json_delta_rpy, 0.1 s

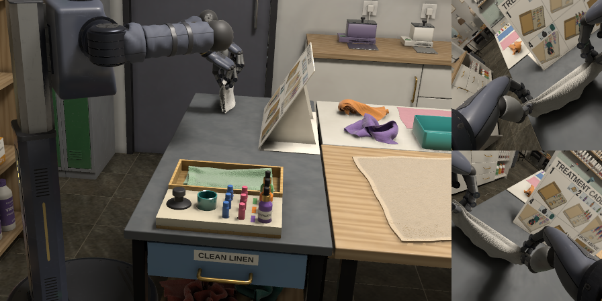R 565 75 108, 5 10 -99, 88 -47 0, 4, tips 16 40 123, 23 58 125, 6 60 124, -10 43 56, -22 42 51. L 669 227 109, -5 -8 -100, -78 62 -1, 4, tips 16 -41 122, 23 -60 125, 7 -59 124, -11 -43 56, -22 -42 51. Base. Camera -334 -1768 689, 41 83 -38, 90 -43 4

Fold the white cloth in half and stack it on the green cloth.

{"right": {"position": {"x": -1.1, "y": 0.0, "z": 10.1}, "grip": 0.00}, "left": {"position": {"x": -1.2, "y": -0.2, "z": 10.3}, "grip": 0.00}}
